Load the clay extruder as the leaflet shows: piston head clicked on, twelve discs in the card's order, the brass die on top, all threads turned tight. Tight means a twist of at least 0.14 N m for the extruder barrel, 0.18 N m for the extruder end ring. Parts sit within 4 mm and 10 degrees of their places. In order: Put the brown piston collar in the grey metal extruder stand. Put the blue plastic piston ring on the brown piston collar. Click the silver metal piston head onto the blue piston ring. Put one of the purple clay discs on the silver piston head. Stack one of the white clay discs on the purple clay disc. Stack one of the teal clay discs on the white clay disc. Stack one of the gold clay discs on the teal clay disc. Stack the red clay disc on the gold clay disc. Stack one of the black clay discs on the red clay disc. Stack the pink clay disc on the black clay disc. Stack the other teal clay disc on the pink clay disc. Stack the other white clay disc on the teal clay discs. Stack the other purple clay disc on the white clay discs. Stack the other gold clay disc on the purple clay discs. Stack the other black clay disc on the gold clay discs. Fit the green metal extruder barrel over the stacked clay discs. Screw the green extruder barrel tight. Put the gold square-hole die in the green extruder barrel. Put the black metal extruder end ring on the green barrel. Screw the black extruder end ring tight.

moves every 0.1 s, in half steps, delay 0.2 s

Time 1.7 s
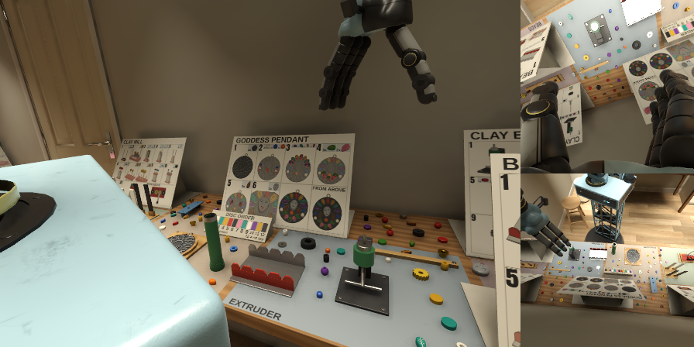C516 R554501373500600500438500578152t500408676i530590678m500590678r470590678e495369294

hold
Ri500503499r500503499
Ri500513494r500513494
Ri500520490r500520490
Ri500528483r500528483
Ri500522485r500522485
Ri500512491r500512491
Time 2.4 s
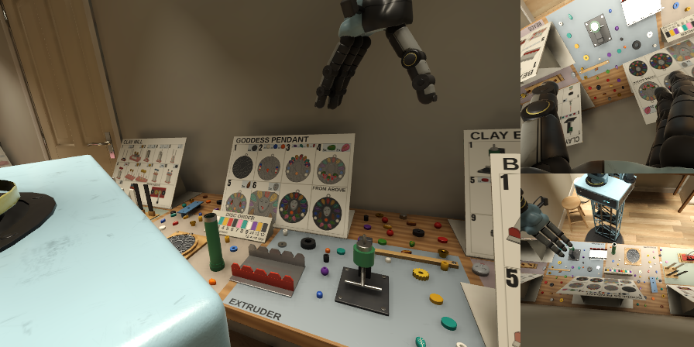C516 R554501373500600500438500578152t500408676i530610668m500590678r470610668e495369294

Ri500506495r500506495
hold
hold
R497492500t500504500i500502498m500497500r500502498
R493480501t500507500m500493500
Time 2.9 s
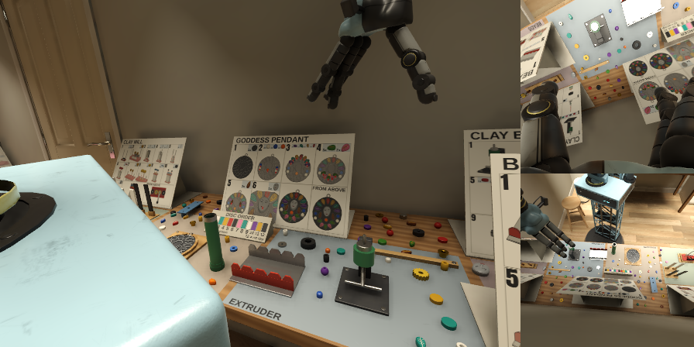C516 R554501373500600500438500578152t500407676i530623659m500590678r470623659e495369294

R475478508500504497500t500510500m500490500
R453488516500506497500t500510499m500490499
R428504526499510496500t500510499m500490499
R410516536499512496500t500508500m500490500
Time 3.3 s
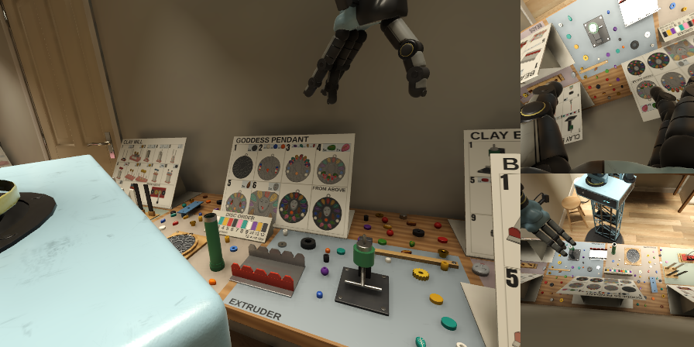C516 R551497374501600500439500579142t500416676i530622659m500581679r470622659e492368293

R395526543499514493500t500507500m500490500
R389532548499514493500t500506500m500489500
R386538553499516493500t500507500m500489500
R387542555499516493500t500507500m500489500
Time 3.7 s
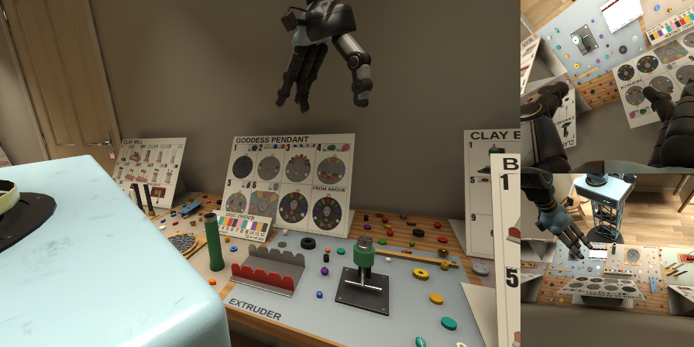C516 R529502383506600499448504585117t500427676i530622659m500567678r470622659e484367297

R391544559499516493500t500508500m500489500
R392544561499516493500t500508500m500488500
R396544566499516493500t500509499m500488497
R399548569498516494500t500509500m500488492
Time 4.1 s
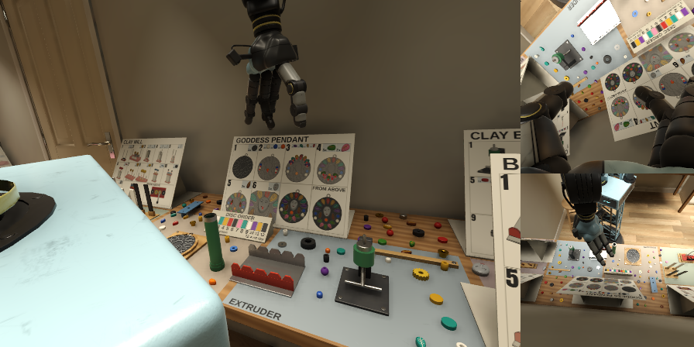C516 R506511395511599496459508591095t500434676i530622659m500553678r470622659e480370308

R401550572498516494500t500509500m500489488
R404550575499516493500t500509500m500490485
R406550578499516493500t500509500m500490490
R410552580499516493500t500510496m500490494
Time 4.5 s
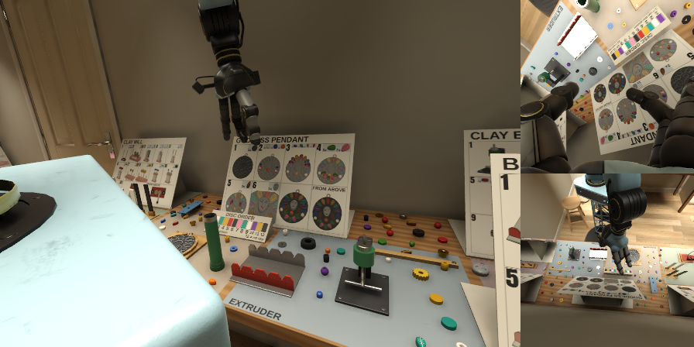C516 R485521409516598492471512595070t500444676i530622659m500537666r470622659e476377327

R414556582498516494500t500511491m500492498
R416558583498516494500t500511486m500497499
R418558586498516494500t500510485m500497500
R422560588498514494500t500510489
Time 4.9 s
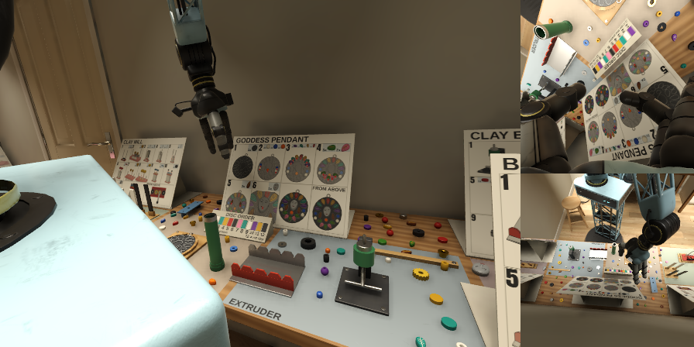C516 R467533426519597488484516597046t500458668i530622659m500528660r470622659e468390347

R428562589498514494500t500509495
R431566589498514494500t500507499
R435568588498514494500t500495505m500499500
R441568585498514494500t500500501i500500499m500492497r500500499
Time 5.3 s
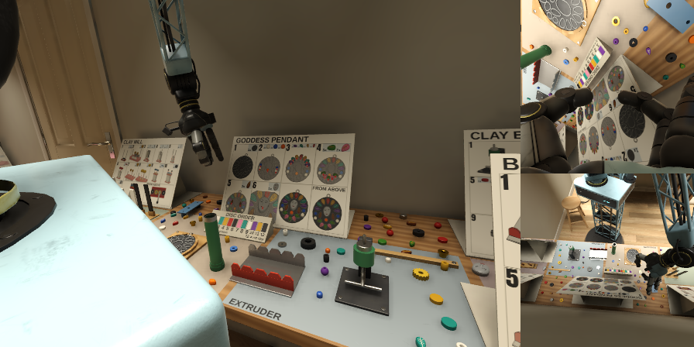C516 R453544442522596483494519598035t500468657i530622659m500526660r470622659e460404362

R449570579499512496500t500504499i500503497m500500501r500503497e445612562
R455572571500510497500t500506498i500504496m500501501r500504496e448612553
R465572561500508497500i500505496r500505496e452608542
R476568546500506497500i500505496m500502500r500505496
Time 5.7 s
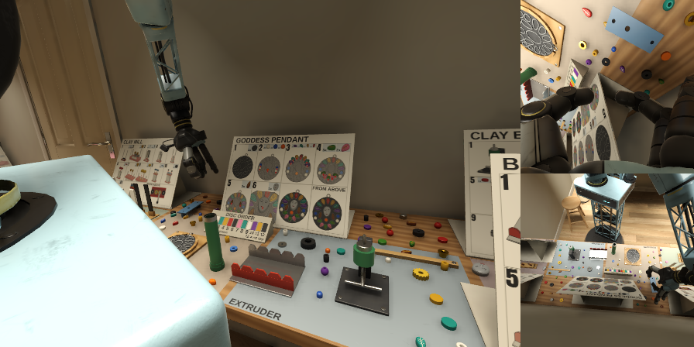C516 R441559459524595478505522597030t500469658i530620661m500523659r470620661e449428378

R484558531502504499500
R491544518i500501499r500501499
R498530507i500501499r500501499
R501514502502500499500
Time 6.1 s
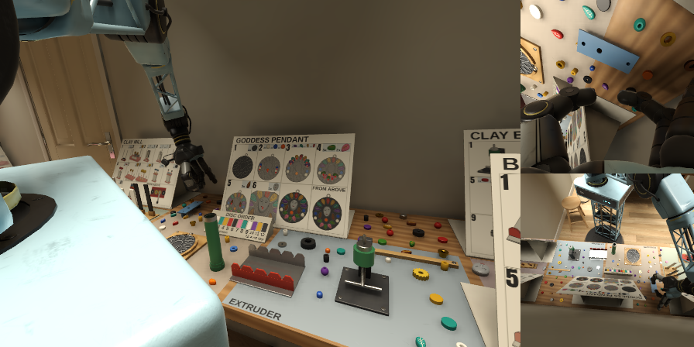C516 R435572468524594476510523597030t500472658i530624658m500525660r470624658e442449385

hold
hold
hold
hold
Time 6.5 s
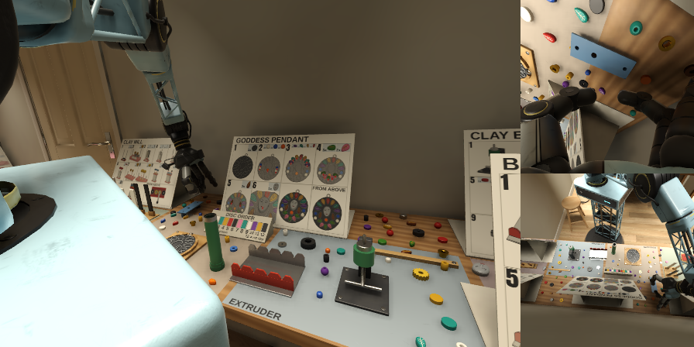C516 R435575469525594476510522597030t500472658i530623658m500526660r470623658e441453386

R501500502
R503504503
R504508505
R505510503
R504510502
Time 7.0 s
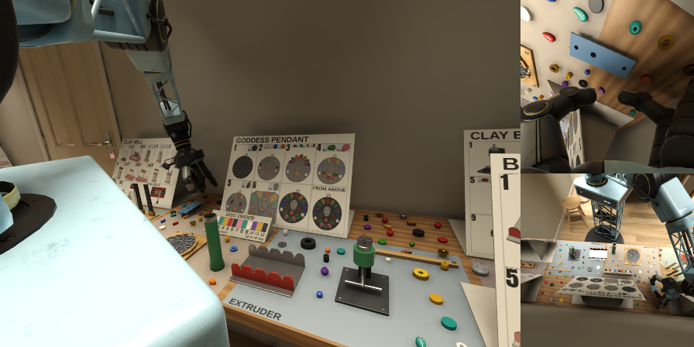C516 R435575469525594476510522597030t500472658i530623658m500526660r470623658e441454386

R501510502501500502500
R501512502
R500512500
R500512500
